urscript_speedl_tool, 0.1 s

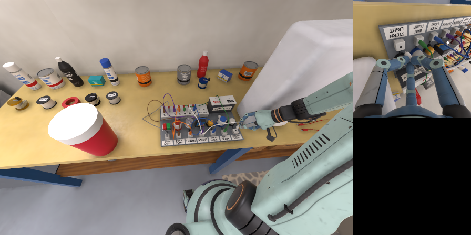R 347 539 332, -51 83 24, -75 -56 35, 4, tips 0 -14 146, 8 0 142, -8 0 142. Base. Head -5 55. Camera 639, 0 82 57, 100 0 0

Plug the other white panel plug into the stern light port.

speedl(in_tool([0.005, -0.040, 0.035, 0.00, 0.00, 0.00]), a=5)
rq_move(250)
set_thumb([0.000, 0.000, 0.000])
set_index([0.000, 0.000, 0.000])
set_middle([0.000, 0.000, 0.000])
set_base([0.000, 0.000, 0.00])
set_head([0.00, 0.00])
